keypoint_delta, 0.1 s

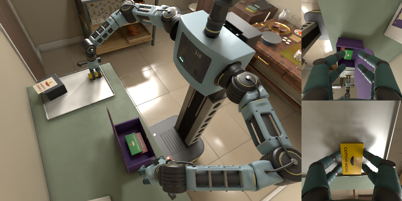R -307 904 859, 0 100 0, -46 0 89, 48, tips 19 -31 131, 19 33 131, -19 33 131, -19 -32 131. L 50 721 202, -23 91 36, -85 0 -53, 28, tips 19 22 131, 19 -22 131, -19 -22 131, -19 22 131. Base. Camera 1723, 5 81 59, 100 -7 0

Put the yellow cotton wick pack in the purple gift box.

R500500500492499515507499485t500507499i500488498m500488498r500512498 L500500500496500498504500503t500500500i500500500m500500500r500500500 B500500500
